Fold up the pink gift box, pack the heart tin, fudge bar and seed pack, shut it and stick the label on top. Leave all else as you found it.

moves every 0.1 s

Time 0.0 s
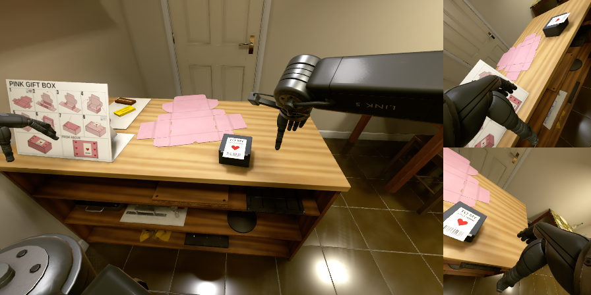C541 R544572344500600500546500589080t513490603i518589604m503590605r489590602l476588586e581515265 L379576337500600500454500411080t513510603i518411604m503411605r489410602l476412586e383544246 E528541

R500499498 L501499499
R500497498 L501497498
R501492499e499493501 L501492498e500493501
R501485499e499486501 L500484498e500485501
R501477499e499478501 L500476499e500478501
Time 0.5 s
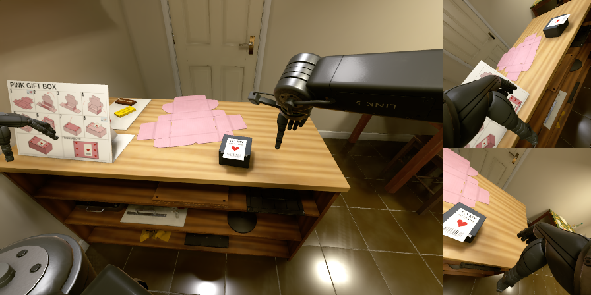C541 R544572344500600500546500589080t513490603i518589604m503590605r489590602l476588586e581515265 L379576337500600500454500411080t513510603i518411604m503411605r489410602l476412586e383544246 E528541

R500470498e499474500 L500470499e500474502
R500467498e499472500 L501467499e500473502
R500468498e499472500 L501468498e500472502
R501471499e499473500 L501471498e500473501
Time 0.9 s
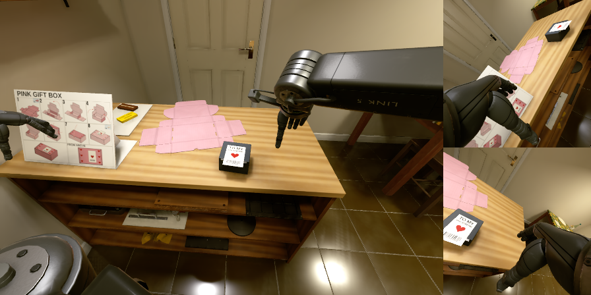C541 R544571344500600500546500589080t513490603i518589604m503590605r489590602l476588586e581515265 L379574337500600500454500411080t513510603i518411604m503411605r489410602l476412586e383544247 E528541

R501473499e499474501 L500473498e500474501
R501473499e499474501 L500473499e500474501
R500473498e499474501 L500473499e500473501
R500474498e499474501 L501473499e500474501
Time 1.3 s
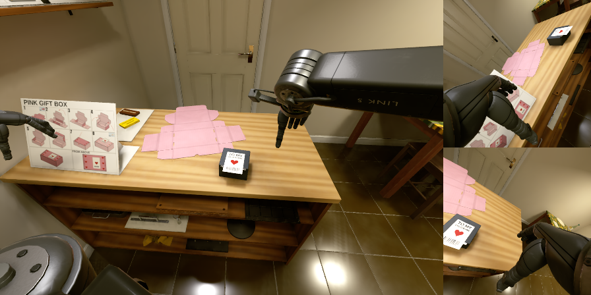C541 R544571344500600500546500589080t513490603i518589604m503590605r489590602l476588586e581515265 L379574337500600500454500411080t513510603i518411604m503411605r489410602l476412586e383544247 E528541

R501473498e499474501 L501473498e500474501
R501474498e499474501 L501473498e500474501
R501477498e499475501 L500477498e500475500
R500484498e499480502 L500483498e500480500
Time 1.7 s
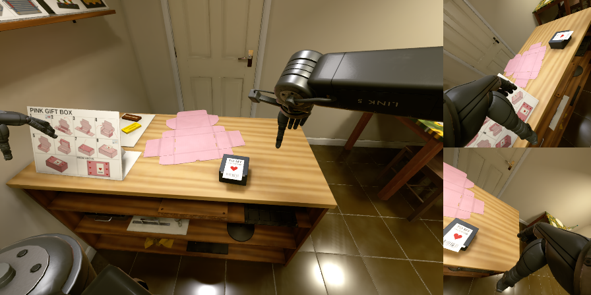C541 R544571344500600500546500589080t513490603i518589604m503590605r489590602l476588586e581515265 L379575337500600500454500411080t513510603i518411604m503411605r489410602l476412586e383544246 E528541

Le500489499
R500497499
L501499499
hold
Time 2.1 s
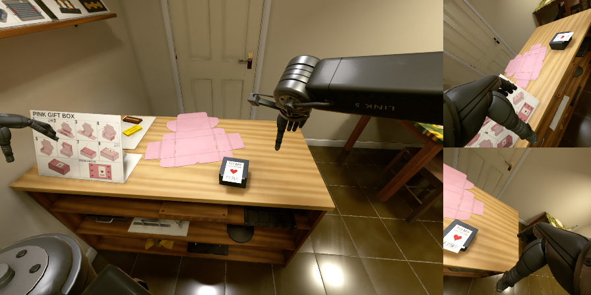C541 R544573345500600500546500589080t513490603i518589604m503590605r489590602l476588586e581516265 L379576337500600500454500411080t513510603i518411604m503411605r489410602l476412586e383545246 E528541

hold
hold
hold
B500496503
B501491507
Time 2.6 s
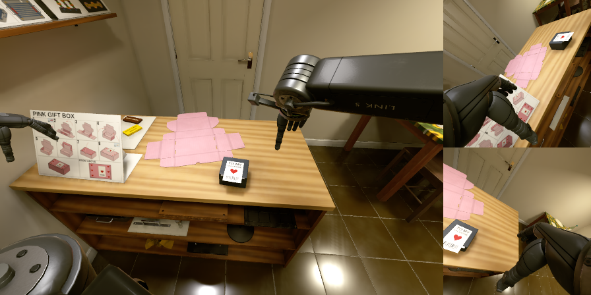C541 R544572344500600500546500589080t513490603i518589604m503590605r489590602l476588586e582515265 L379576337500600500454500411080t513510603i518411604m503411605r489410602l476412586e383544246 E528541

B502485512
B503480517
B504474521
B505468525
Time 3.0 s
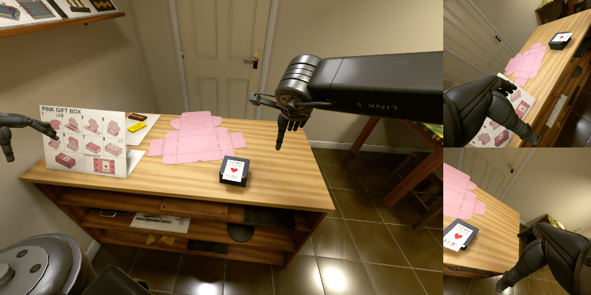C541 R544572344500600500546500589080t513490603i518589604m503590605r489590602l476588586e582515265 L380576337500600500454500411080t513510603i518411604m503411605r489410602l476412586e383544246 E528541

R501499498 B506463530
B507459534
B507454538
B508449541
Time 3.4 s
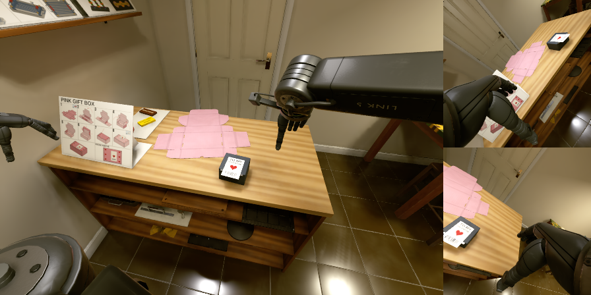C541 R544572344500600500546500589080t513490603i518589604m503590605r489590602l476588586e582515265 L379576337500600500454500411080t513510603i518411604m503411605r489410602l476412586e383544246 E528541

B509445545
B510442548
B511438550
B512435553
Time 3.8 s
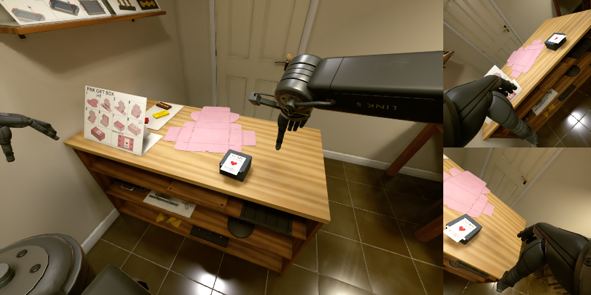C541 R544572344500600500546500589080t513490603i518589604m503590605r489590602l476588586e582516265 L379576337500600500454500411080t513510603i518411604m503411605r489410602l476412586e383544247 E528541

B512432555
B513430557
B513428559
B513427560
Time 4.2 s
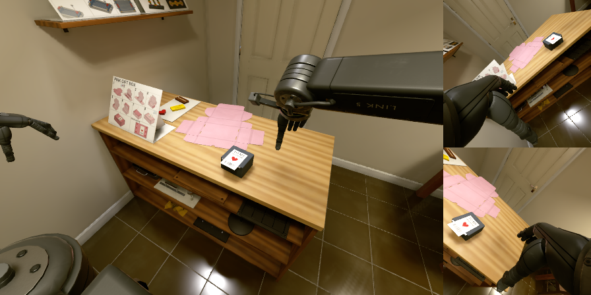C541 R544572344500600500546500589080t513490603i518589604m503590605r489590602l476588586e582516266 L379576337500600500454500411080t513510603i518411604m503411605r489410602l476412586e383544247 E528541

B513426561
B514426561
B514425561
B514425561
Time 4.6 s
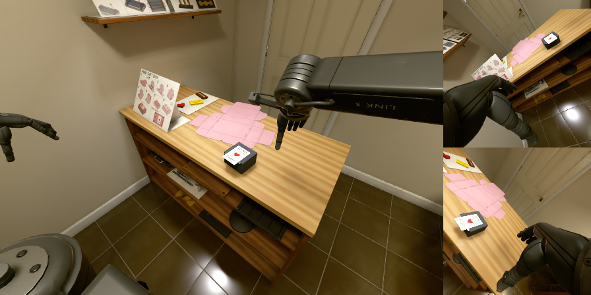C541 R544572345500600500546500589080t513490603i518589604m503590605r489590602l476588586e582516266 L379576337500600500454500411080t513510603i518411604m503411605r489410602l476412586e383544247 E528541

B514426561
B514428560
B513429558
B512431556
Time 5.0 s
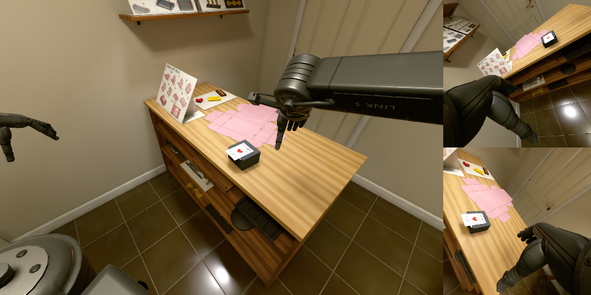C541 R544572345500600500546500589080t513490603i518589604m503590605r489590602l476588586e581516266 L379576337500600500454500411080t513510603i518411604m503411605r489410602l476412586e383545247 E528541

B511434554
B511436552
B511439549
B510443547
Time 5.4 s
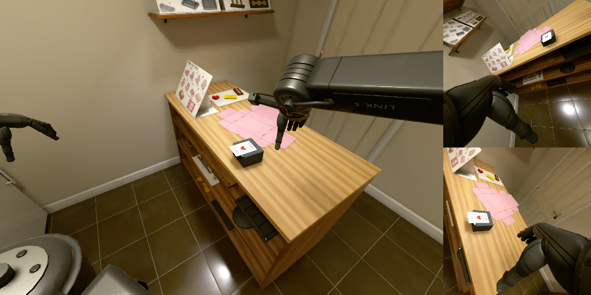C541 R544572345500600500546500589080t513490603i518589604m503590605r489590602l476588586e581516266 L379576337500600500454500411080t513510603i518411604m503411605r489410602l476412586e383545247 E528541

B509447543
B508451540
B507456536
B506461532
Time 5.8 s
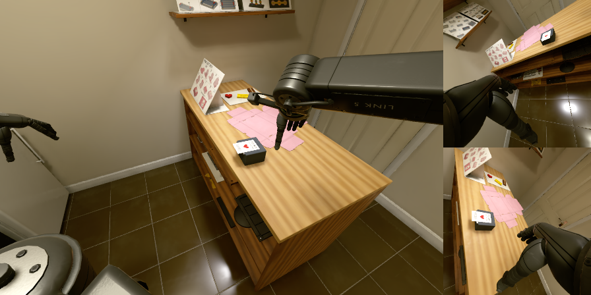C541 R543572345500600500546500589080t513490603i518589604m503590605r489590602l476588586e581516266 L379576337500600500454500411080t513510603i518411604m503411605r489410602l476412586e382545247 E528541

B505466528
B505471524
B504476519
B502482514
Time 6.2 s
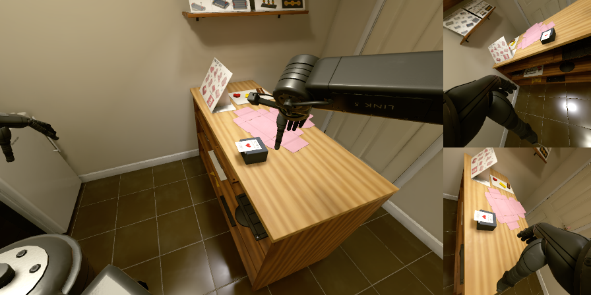C541 R543572345500600500546500589080t513490603i518589604m503590605r489590602l476588586e581516266 L379576337500600500454500411080t513510603i518411604m503411605r489410602l476412586e382545247 E528541

B501488510
B501494506
B501497502
B500497502
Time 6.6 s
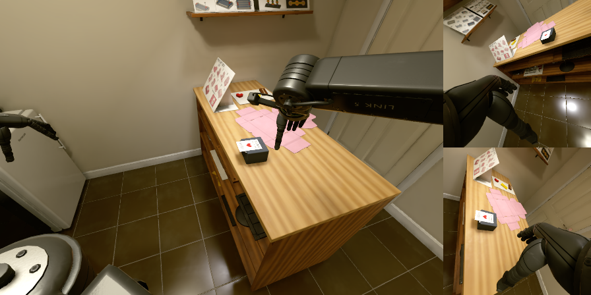C541 R543572345500600500546500589080t513490603i518589604m503590605r489590602l476588586e581515266 L379576337500600500454500411080t513510603i518411604m503411605r489410602l476412586e383545247 E528541

B500493504
B500489507
B500485510
B500482512
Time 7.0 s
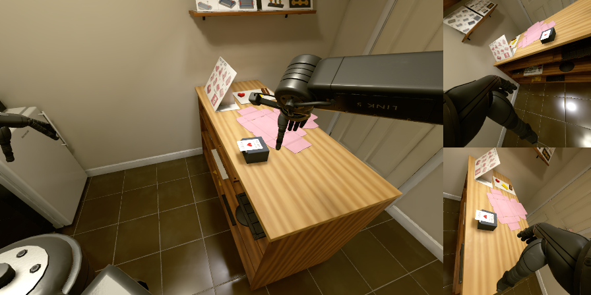C541 R544572344500600500546500589080t513490603i518589604m503590605r489590602l476588586e582515265 L379576337500600500454500411080t513510603i518411604m503411605r489410602l476412586e383544246 E528541

B500478514
B500474517
B501471519
B501467521
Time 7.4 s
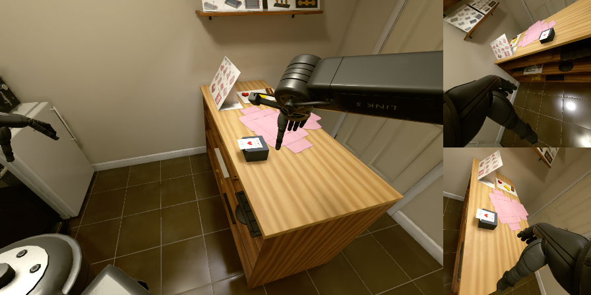C541 R544572344500600500546500589080t513490603i518589604m503590605r489590602l476588586e582515265 L379576337500600500454500411080t513510603i518411604m503411605r489410602l476412586e383544246 E528541

B501464524
B501460526
B501457528
B501454530
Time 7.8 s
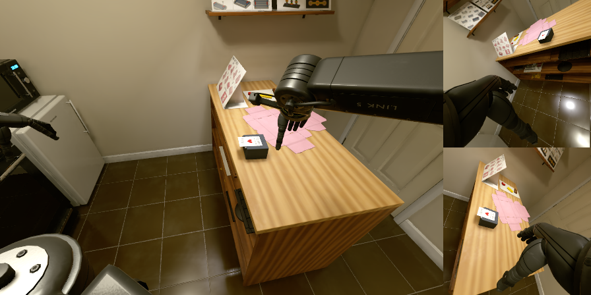C541 R544572344500600500546500589080t513490603i518589604m503590605r489590602l476588586e582515265 L379576337500600500454500411080t513510603i518411604m503411605r489410602l476412586e383544246 E528541

B501451532
B502448534
B502445536
B502443537
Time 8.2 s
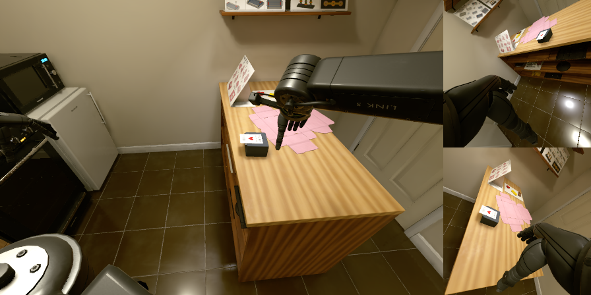C541 R544572344500600500546500589080t513490603i518589604m503590605r489590602l476588586e582515265 L379576337500600500454500411080t513510603i518411604m503411605r489410602l476412586e383544246 E528541

B502440539
B502438540
B502436542
B503434543
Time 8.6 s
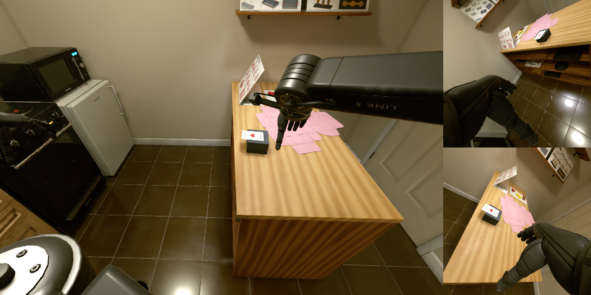C541 R544572344500600500546500589080t513490603i518589604m503590605r489590602l476588586e582515265 L379576337500600500454500411080t513510603i518411604m503411605r489410602l476412586e383544246 E528541

B503431545
B503429546
B503428547
B503427548
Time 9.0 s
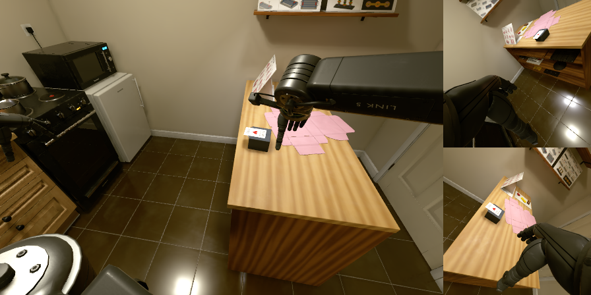C541 R544572344500600500546500589080t513490603i518589604m503590605r489590602l476588586e582516265 L379576337500600500454500411080t513510603i518411604m503411605r489410602l476412586e383544246 E528541

B503425549
B503424549
B504424550
B504423551
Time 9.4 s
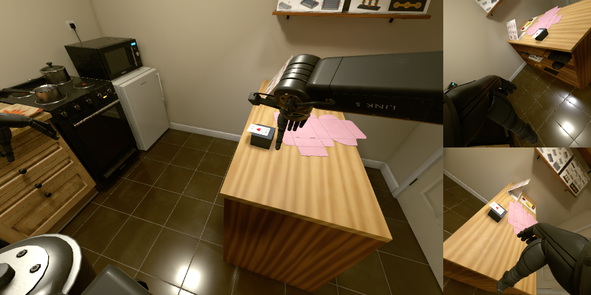C541 R544572345500600500546500589080t513490603i518589604m503590605r489590602l476588586e582516266 L379576337500600500454500411080t513510603i518411604m503411605r489410602l476412586e383544247 E528541

B504422551
B503422551
B503422551
B504421551
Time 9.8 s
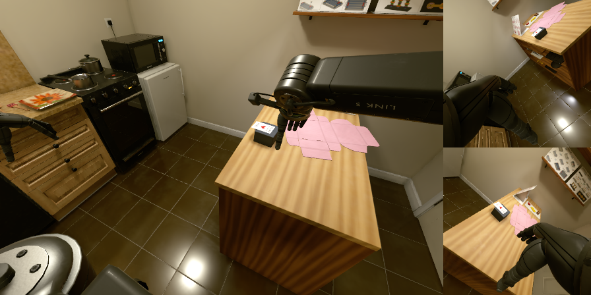C541 R544572345500600500546500589080t513490603i518589604m503590605r489590602l476588586e582516266 L379576337500600500454500411080t513510603i518411604m503411605r489410602l476412586e383544247 E528541

B504421551
B504422551
B503423550
B503424550
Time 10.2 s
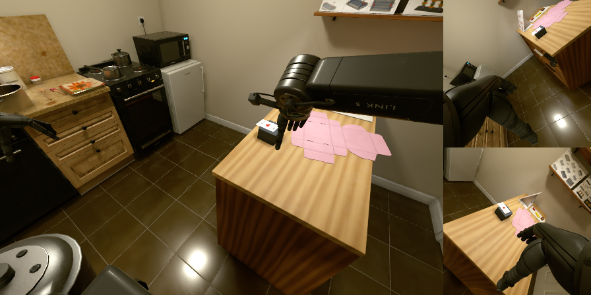C541 R544572345500600500546500589080t513490603i518589604m503590605r489590602l476588586e581516266 L379576337500600500454500411080t513510603i518411604m503411605r489410602l476412586e383544247 E528541

B503425549
B504426549
B503427548
B503428547
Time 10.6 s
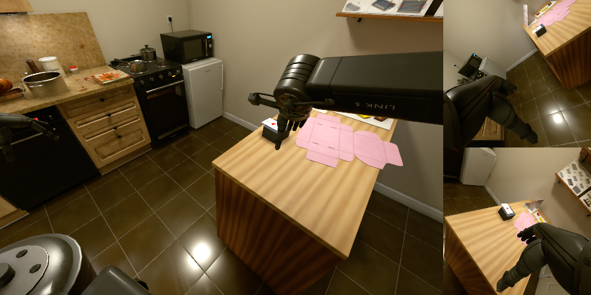C541 R544572345500600500546500589080t513490603i518589604m503590605r489590602l476588586e582516266 L379576337500600500454500411080t513510603i518411604m503411605r489410602l476412586e383545247 E528541

B503429545
B503431544
B502434543
B502436542
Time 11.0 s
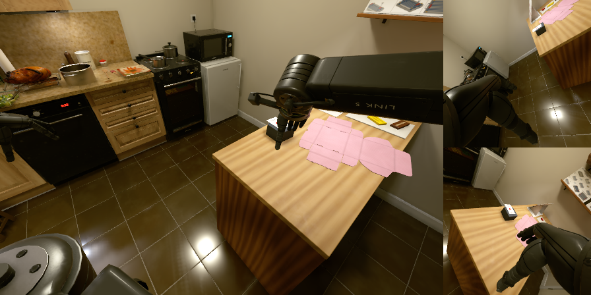C541 R544572345500600500546500589080t513490603i518589604m503590605r489590602l476588586e581516266 L379576337500600500454500411080t513510603i518411604m503411605r489410602l476412586e382545247 E528541

B503438541
B503440539
B502443537
B501446535
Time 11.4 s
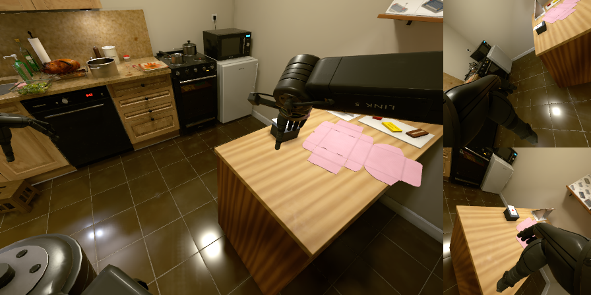C541 R544572345500600500546500589080t513490603i518589604m503590605r489590602l476588586e581516266 L379576337500600500454500411080t513510603i518411604m503411605r489410602l476412586e383545247 E528541

B501449534
B502451532
B502454530
B501458527
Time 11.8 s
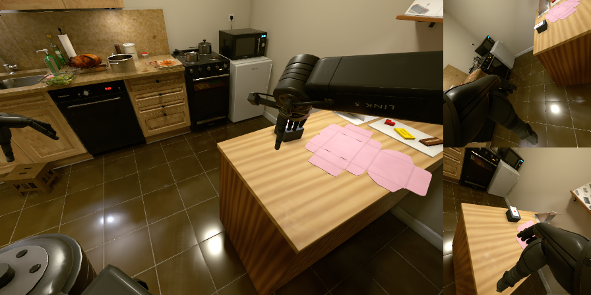C541 R544572345500600500546500589080t513490603i518589604m503590605r489590602l476588586e581516266 L379576337500600500454500411080t513510603i518411604m503411605r489410602l476412586e383545247 E528541

B500461525
B501464523
B501468521
B501471519
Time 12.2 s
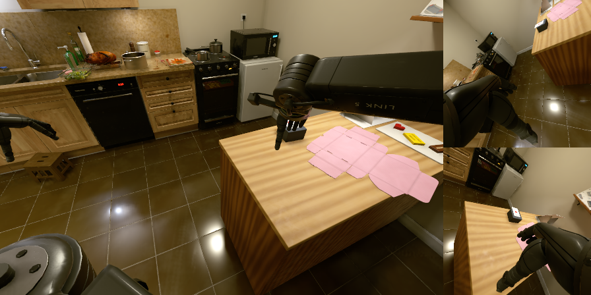C541 R543572345500600500546500589080t513490603i518589604m503590605r489590602l476588586e581516266 L379576337500600500454500411080t513510603i518411604m503411605r489410602l476412586e382545247 E528541

B500475517
B500478514
B500482512
B500486509
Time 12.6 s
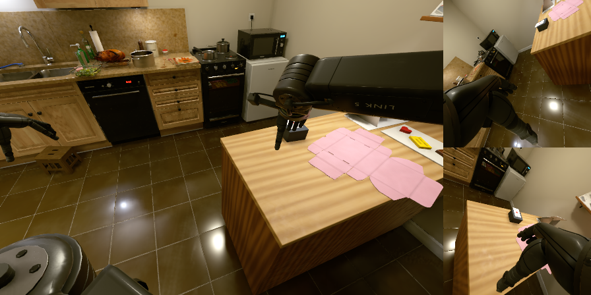C541 R543572345500600500546500589080t513490603i518589604m503590605r489590602l476588586e581515266 L379576337500600500454500411080t513510603i518411604m503411605r489410602l476412586e382545247 E528541

B500490507
B500493504
hold
B501497501
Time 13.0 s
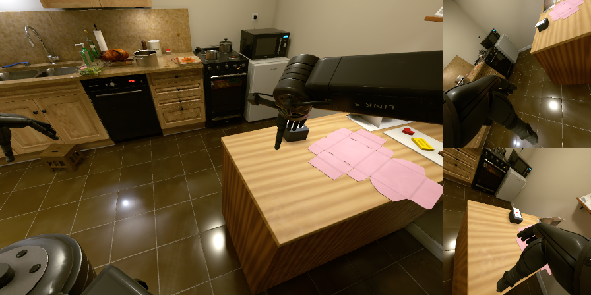C541 R543572345500600500546500589080t513490603i518589604m503590605r489590602l476588586e581516266 L379576337500600500454500411080t513510603i518411604m503411605r489410602l476412586e382545247 E528541

B504494503
B507488505
B510483507
B513477509
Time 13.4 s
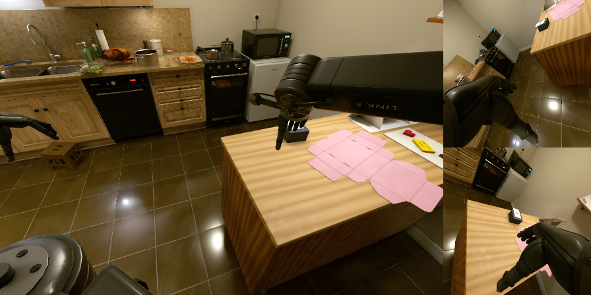C541 R544572344500600500546500589080t513490603i518589604m503590605r489590602l476588586e583515265 L380576337500600500454500411080t513510603i518411604m503411605r489410602l476412586e384544246 E528541

B516472510
B518467512
B521463514
B523459516
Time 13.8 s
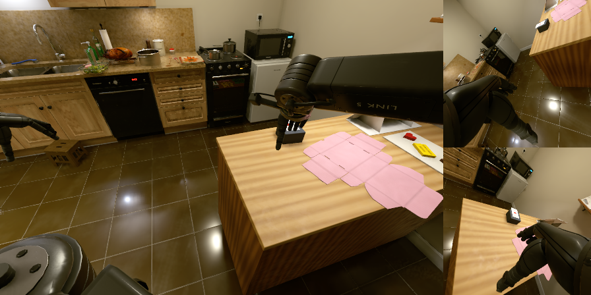C541 R544572344500600500546500589080t513490603i518589604m503590605r489590602l476588586e582515265 L379576337500600500454500411080t513510603i518411604m503411605r489410602l476412586e383544246 E528541

B526455518
B528451519
B530447520
B532444522
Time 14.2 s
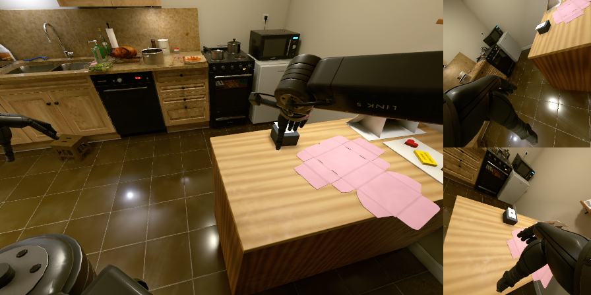C541 R544572344500600500546500589080t513490603i518589604m503590605r489590602l476588586e582515265 L380576337500600500454500411080t513510603i518411604m503411605r489410602l476412586e383544246 E528541

B534441523
B535439523
B536438524
B537436525
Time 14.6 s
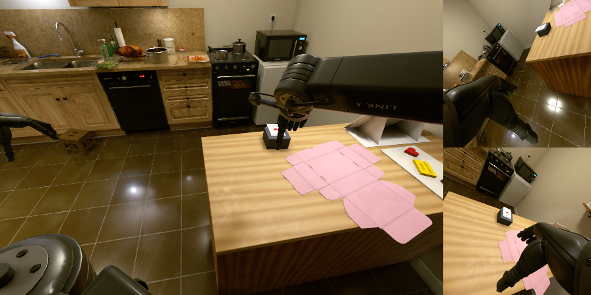C541 R544572344500600500546500589080t513490603i518589604m503590605r489590602l476588586e582516265 L379576337500600500454500411080t513510603i518411604m503411605r489410602l476412586e383544247 E528541

B537435525
B537434525
B538435526
B538435526
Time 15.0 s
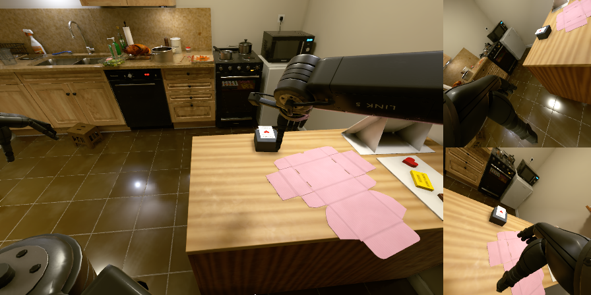C541 R544572345500600500546500589080t513490603i518589604m503590605r489590602l476588586e581516266 L379576337500600500454500411080t513510603i518411604m503411605r489410602l476412586e383544247 E528541

B538435525
B537436524
B536438524
B534440523
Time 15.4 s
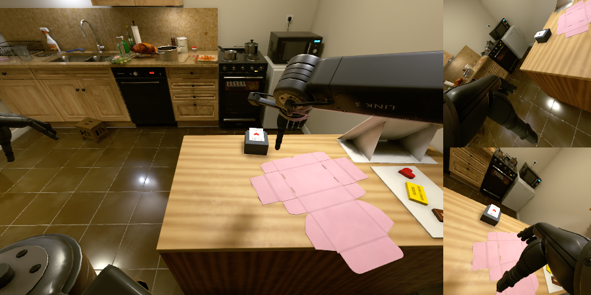C541 R544572344500600500546500589080t513490603i518589604m503590605r489590602l476588586e581515265 L379576337500600500454500411080t513510603i518411604m503411605r489410602l476412586e382544246 E528541

B533443522
B531446521
B529448520
B527451519
